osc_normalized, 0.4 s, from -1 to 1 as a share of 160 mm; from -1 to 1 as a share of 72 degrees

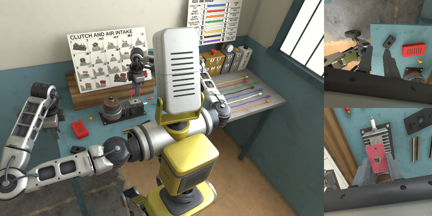R 479 -51 919, 0 0 -100, -100 7 0, 33. L 286 375 977, 0 0 -100, 97 -26 -1, 23. Base. Camera -381 362 1696, 60 -42 -68, -49 -87 10

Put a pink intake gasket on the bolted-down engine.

[0.002, 0.012, -0.040, 0.000, 0.000, 0.000, 1.00, 0.000, 0.000, 0.000, 0.000, 0.000, 0.000, 0.58, 0.000, 0.000, 0.000]
